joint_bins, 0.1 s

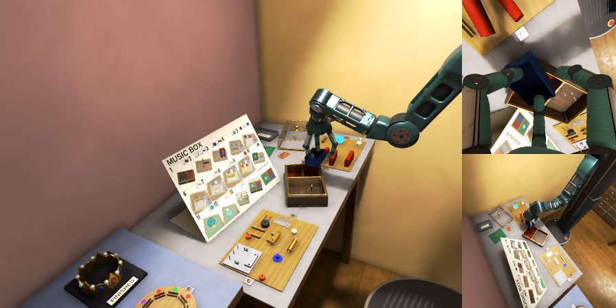R joints -13 21 93 -35 -96 -124, 510 38 106, -5 2 -100, -60 80 4, 54, tips 0 -35 151, 33 19 152, -28 16 151. Torso joints 763. Base. Camera -16 1024 734, 63 -61 -48, -73 -67 -10

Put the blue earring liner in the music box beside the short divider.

128 124 132 139 138 110 193 128 128 128 128 128 128 128 128 128 128 128 128 128
